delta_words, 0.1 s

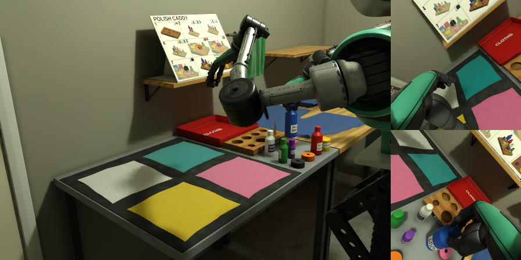R 384 368 1428, 0 100 0, -92 0 40, 15, tips 15 30 124, 21 60 126, 4 61 125, -12 54 122, -27 56 109. L 107 229 1217, 0 100 0, 74 0 -67, 96, tips 15 12 123, 21 -106 124, 4 -106 125, -12 -107 122, -28 -104 102. Base. Camera 1365, -1 30 95, 100 3 0

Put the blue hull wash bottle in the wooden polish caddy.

R up 6 tipaway 0 close 15t502514496i499489496m500497499r500500500l500500500 L right 0 B500500500
